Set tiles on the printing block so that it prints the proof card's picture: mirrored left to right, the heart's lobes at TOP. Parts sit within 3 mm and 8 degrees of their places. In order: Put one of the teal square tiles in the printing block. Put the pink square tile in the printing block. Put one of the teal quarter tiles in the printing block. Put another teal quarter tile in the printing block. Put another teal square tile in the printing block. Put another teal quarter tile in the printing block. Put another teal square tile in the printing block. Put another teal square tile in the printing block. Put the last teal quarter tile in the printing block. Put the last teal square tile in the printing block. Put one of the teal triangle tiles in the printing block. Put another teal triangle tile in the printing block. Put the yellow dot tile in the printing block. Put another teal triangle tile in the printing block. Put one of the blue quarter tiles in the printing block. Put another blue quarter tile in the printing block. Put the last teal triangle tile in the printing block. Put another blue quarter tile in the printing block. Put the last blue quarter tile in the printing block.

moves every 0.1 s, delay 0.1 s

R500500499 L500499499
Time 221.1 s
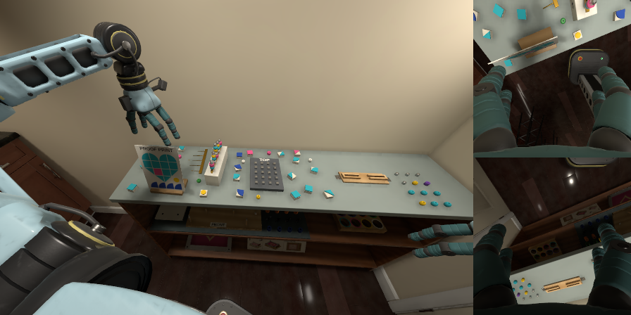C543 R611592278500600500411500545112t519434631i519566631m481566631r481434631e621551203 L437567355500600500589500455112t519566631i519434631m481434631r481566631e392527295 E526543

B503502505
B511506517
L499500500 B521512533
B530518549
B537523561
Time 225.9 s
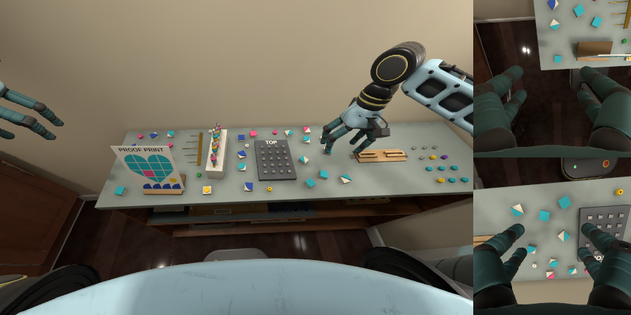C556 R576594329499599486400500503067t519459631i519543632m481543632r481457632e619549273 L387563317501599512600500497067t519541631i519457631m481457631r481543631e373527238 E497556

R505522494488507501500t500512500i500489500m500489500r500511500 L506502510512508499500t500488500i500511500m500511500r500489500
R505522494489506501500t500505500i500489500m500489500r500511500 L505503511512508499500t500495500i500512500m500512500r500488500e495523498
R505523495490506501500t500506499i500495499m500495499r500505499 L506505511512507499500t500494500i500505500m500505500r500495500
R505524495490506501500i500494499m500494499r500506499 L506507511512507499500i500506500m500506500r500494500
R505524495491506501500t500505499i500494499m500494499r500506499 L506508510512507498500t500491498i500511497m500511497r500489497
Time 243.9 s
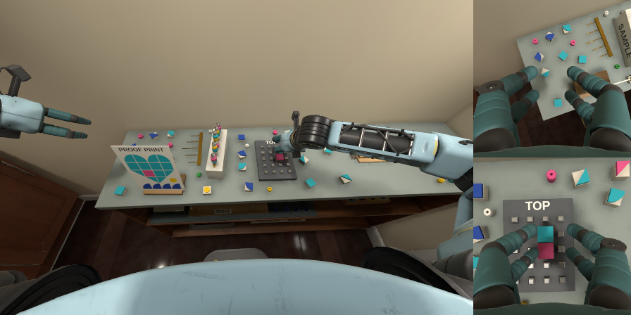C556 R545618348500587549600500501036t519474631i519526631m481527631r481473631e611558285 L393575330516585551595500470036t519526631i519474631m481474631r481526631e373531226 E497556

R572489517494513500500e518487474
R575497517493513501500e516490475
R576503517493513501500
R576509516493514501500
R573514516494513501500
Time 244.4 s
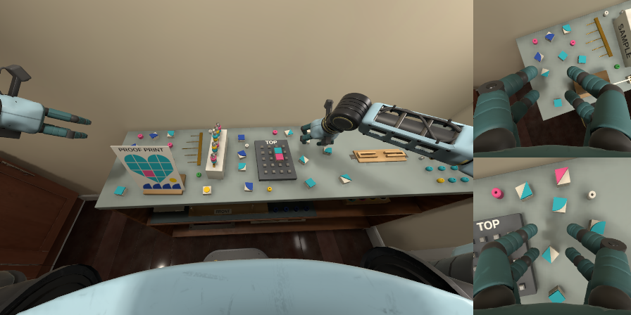C556 R572615354506591540599500484036t519474631i519526631m481526631r481474631e618553275 L393575330516585551595500470036t519526631i519474631m481474631r481526631e373531226 E497556

R564518513495512501500
R553521511496510500500
R538521507497507500500
R524520504
R513514502
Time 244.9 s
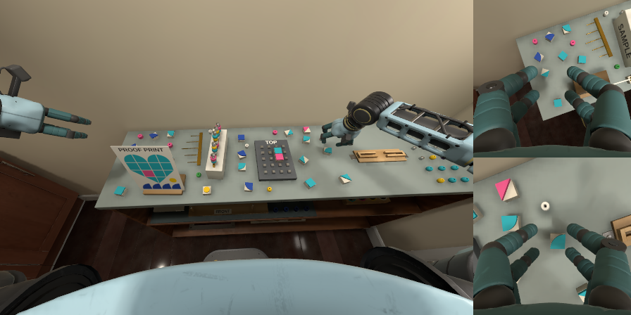C556 R594622359510594533596500471036t519474631i519526631m481526631r481474631e619553272 L393575330516585551595500470036t519526631i519474631m481474631r481526631e373531226 E497556

hold
hold
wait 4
R499499499
hold
hold
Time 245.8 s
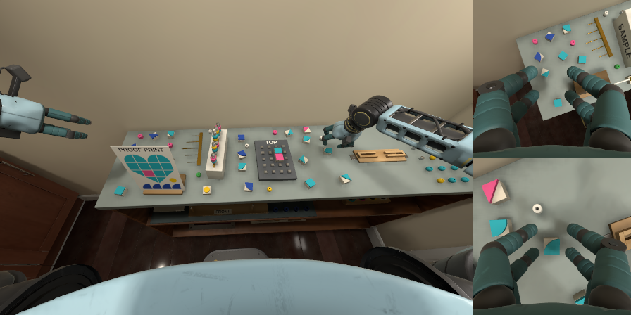C556 R596625360510594533595500470036t519474631i519526631m481526631r481474631e618554273 L393575330516585551595500470036t519526631i519474631m481474631r481526631e373531226 E497556

R499499499
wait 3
R500504499500501500500
R501510499
R501518499
R501523499
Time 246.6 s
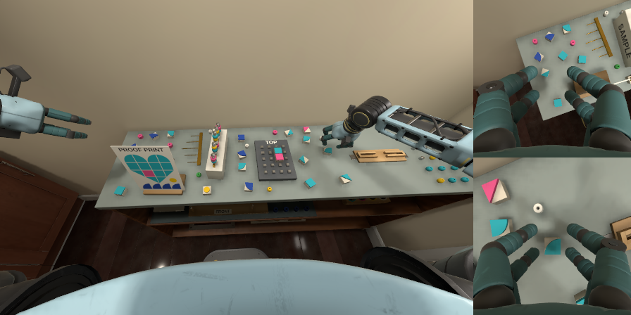C556 R596626360511594532595500469036t519474631i519526631m481526631r481474631e618555273 L393575330516585551595500470036t519526631i519474631m481474631r481526631e373531226 E497556

R500523499
R500520499
R500514499
hold
hold
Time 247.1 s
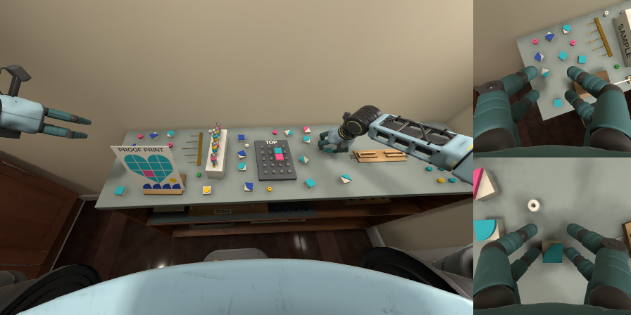C556 R596634360511594532595500469036t519474631i519526631m481526631r481474631e617557275 L393575330516585551595500470036t519526631i519474631m481474631r481526631e373531226 E497556

R500500499
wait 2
Rt500505500i500495500m500495500r500505500
hold
Rm500495500
Rt500507498i500490497m500490497r500511497
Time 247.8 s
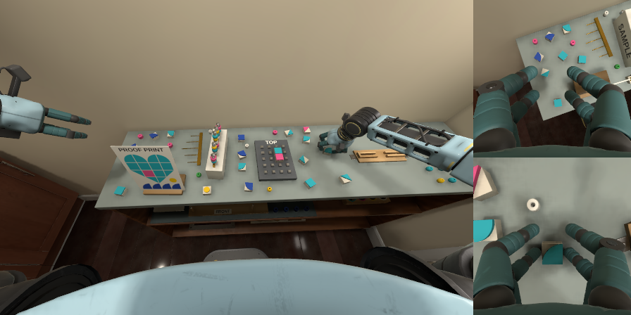C556 R596635360511594532595500469029t519478631i519523631m481523631r481477631e617557275 L393575330516585551595500470036t519526631i519474631m481474631r481526631e373531226 E497556

R500496499t500501500i500499500m500499500r500501500
R500489499t500499500m500499500r500501500
R499478499
R498466499
R487459500500498500500e502487499
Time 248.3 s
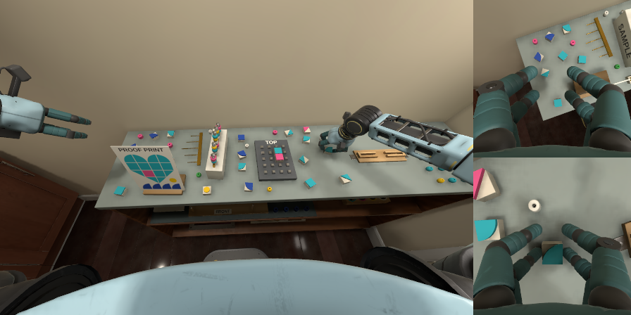C556 R596633360511594532595500469024t519480631i519520631m481522631r481478631e617557274 L393575330516585551595500470036t519526631i519474631m481474631r481526631e373531226 E497556

R468457501500494500500
R448462502500491500500m500498500
R434470503500488500500r500502500
R427479504500487500500
R423486504500486500500
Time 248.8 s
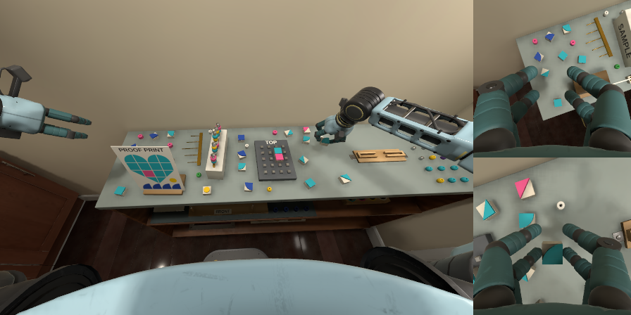C556 R583618361508594533597500476025t519479631i519521631m481522631r481478631e617553277 L393575330516585551595500470036t519526631i519474631m481474631r481526631e373531226 E497556

R422493503500486500500e473500537
R421498503500486501500m500497499r500503499
R426504502500486501500
R436510502500488501500
R451515501500491500500
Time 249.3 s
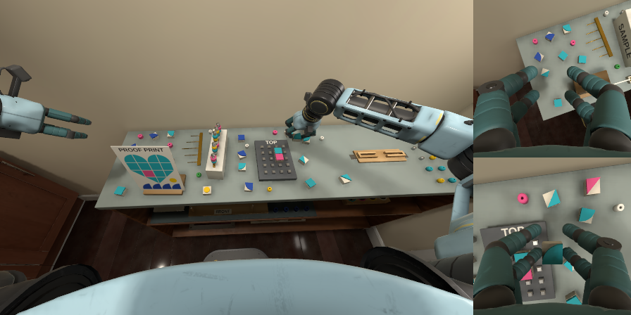C556 R554615362502594534600500494025t519479631i519521631m481521631r481479631e607554290 L393575330516585551595500470036t519526631i519474631m481474631r481526631e373531226 E497556

R467518500500494500500
R481515500
R491510499500498501500r500503499
hold
Rm500497499
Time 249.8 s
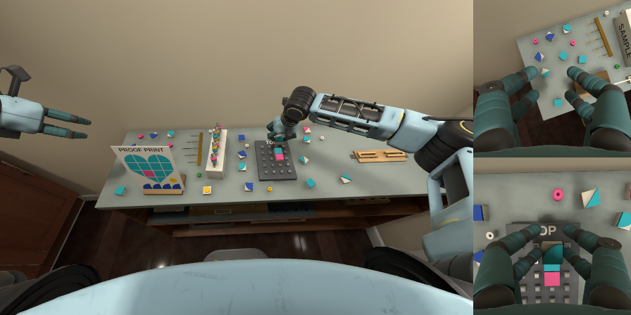C556 R540621363500594534600499503025t519479631i519521631m481521631r481479631e599557296 L393575330516585551595500470036t519526631i519474631m481474631r481526631e373531226 E497556

hold
Rr500503499
hold
Rm500496499
hold
R501500499
Rr500504499
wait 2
R502504499
R502509499
R502513499
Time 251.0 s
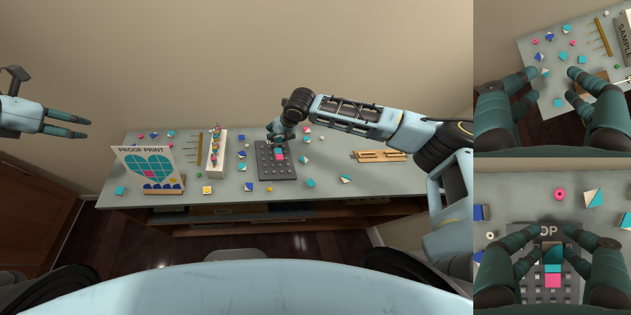C556 R540622363499594534600500503025t519479631i519521631m481521631r481479631e599558296 L393575330516585551595500470036t519526631i519474631m481474631r481526631e373531226 E497556

R501514499
R501512498
R501510497
R501508497
R501506498
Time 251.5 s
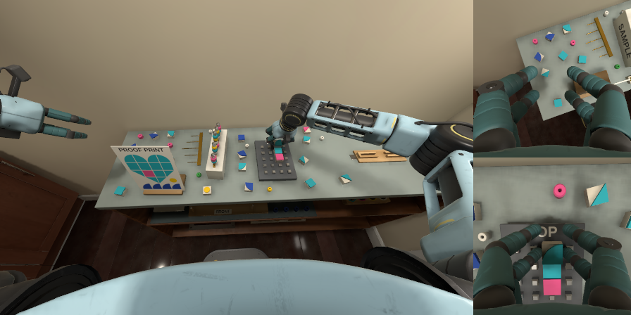C556 R540627363499594534600500503025t519479631i519521631m481521631r481479631e599560296 L393575330516585551595500470036t519526631i519474631m481474631r481526631e373531226 E497556

R500504499m500495499r500505499
hold
hold
R501500499
hold
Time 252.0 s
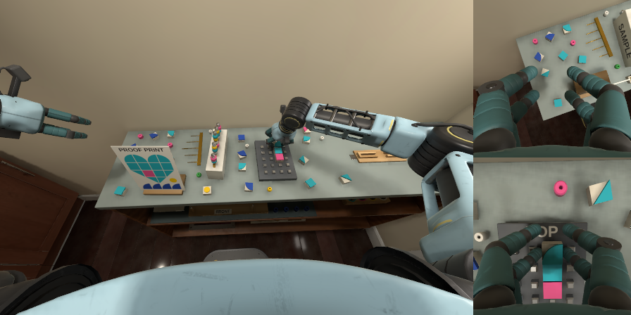C556 R540629363499594534600500503025t519479631i519521631m481521631r481479631e599560296 L393575330516585551595500470036t519526631i519474631m481474631r481526631e373531226 E497556

hold
R501499499t500495500i500505500m500502499r500499499
Rr500498499
Rm500503500r500497500
Rm500503500r500497500
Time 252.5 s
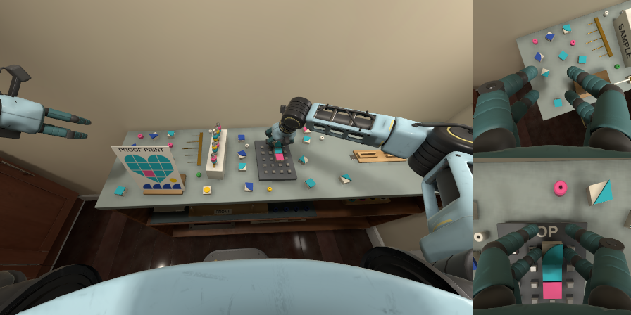C556 R540628363499594534600500503033t519475631i519524631m481523630r481477630e599560296 L393575330516585551595500470036t519526631i519474631m481474631r481526631e373531226 E497556

R501495499i500501500
R501488499m500504500r500498500
R504477500501500500500e504489499
R510467502502502500500e507485497
R525465506504505500500m500500501e514484491
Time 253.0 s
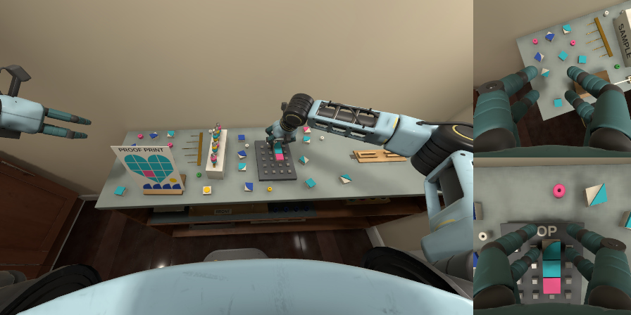C556 R541625363499594534600500503035t519474631i519526631m481526631r481475631e599559296 L393575330516585551595500470036t519526631i519474631m481474631r481526631e373531226 E497556

R546471513506511500500e521488483
R564483518509515500500e524493478
R576496522510518499500e524497476
R575508521510518499500e520501478
R566516518509516498500
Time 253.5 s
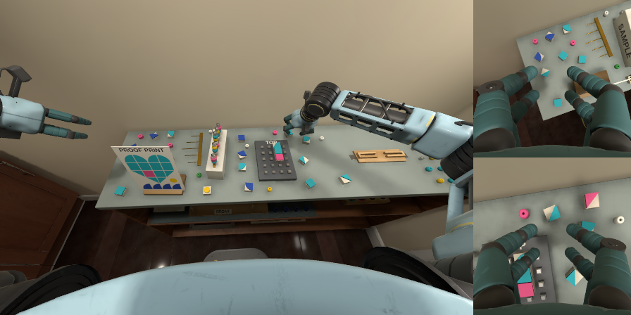C556 R560617369505590543599500487035t519474631i519526631m481526631r481475631e607555290 L393575330516585551595500470036t519526631i519474631m481474631r481526631e373531226 E497556

R551520514507512498500
R534521509505508498500
R520518505503505499500
R510512502
R504506500
